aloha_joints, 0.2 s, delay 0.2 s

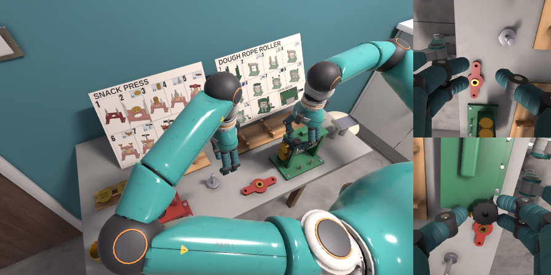R joints 127 42 -66 113 107 -96 -91, 370 15 167, 1 1 -100, -98 -22 -1, 30, tips 0 -24 145, 12 23 146, -12 23 147. L joints 125 99 -65 126 -59 103 60, 365 284 221, -1 0 -100, 100 0 -1, 28, tips 0 23 145, 12 -22 147, -12 -22 147. Torso joints 370. Base. Camera 54 446 726, 61 -24 -75, -41 -91 -5
[2.175, 1.727, -1.128, 2.197, -1.029, 1.798, 1.052, 0.22, 0.000, 0.023, 0.145, 0.012, -0.022, 0.147, -0.012, -0.022, 0.147, 2.219, 0.731, -1.153, 1.976, 1.870, -1.677, -1.585, 0.24, 0.000, -0.024, 0.145, 0.012, 0.023, 0.146, -0.012, 0.023, 0.147, 0.370, 0.000, 0.000, 0.000]

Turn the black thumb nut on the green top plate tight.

[2.176, 1.728, -1.127, 2.197, -1.028, 1.799, 1.052, 0.22, 0.000, 0.024, 0.145, 0.012, -0.022, 0.147, -0.012, -0.022, 0.147, 2.158, 0.697, -1.076, 1.972, 1.836, -1.744, -2.453, 0.24, 0.000, -0.023, 0.146, 0.012, 0.023, 0.146, -0.012, 0.023, 0.147, 0.370, 0.000, 0.000, 0.000]
